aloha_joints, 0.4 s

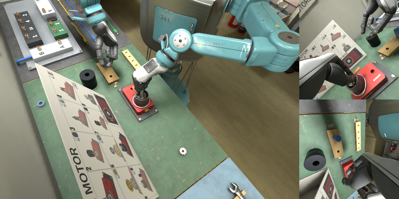R joints 90 55 -70 121 91 -67 -108, 506 -137 131, 78 32 -54, -63 46 -63, 4, tips 16 33 124, 16 60 124, 6 44 73. L joints 106 30 -97 112 56 -59 60, 528 19 94, 9 -5 -99, -83 55 -11, 0, tips 15 -40 125, 16 -53 126, 7 -45 63. Torso joints 239. Base. Camera 879 171 621, -52 -17 -84, -42 91 8
[1.856, 0.531, -1.685, 1.953, 0.986, -1.021, 1.041, 0.00, 0.015, -0.040, 0.125, 0.016, -0.053, 0.126, 0.007, -0.045, 0.063, 1.574, 0.952, -1.228, 2.110, 1.583, -1.164, -1.881, 0.04, 0.016, 0.033, 0.124, 0.016, 0.060, 0.124, 0.006, 0.044, 0.073, 0.239, 0.000, 0.000, 0.000]

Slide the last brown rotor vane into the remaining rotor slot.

[1.859, 0.531, -1.684, 1.954, 0.988, -1.024, 1.041, 0.00, 0.017, -0.050, 0.121, 0.018, -0.043, 0.122, 0.007, -0.044, 0.063, 1.512, 0.935, -1.289, 2.196, 1.415, -1.053, -2.285, 0.02, 0.015, 0.035, 0.123, 0.016, 0.058, 0.124, 0.006, 0.044, 0.073, 0.238, 0.000, 0.000, 0.000]
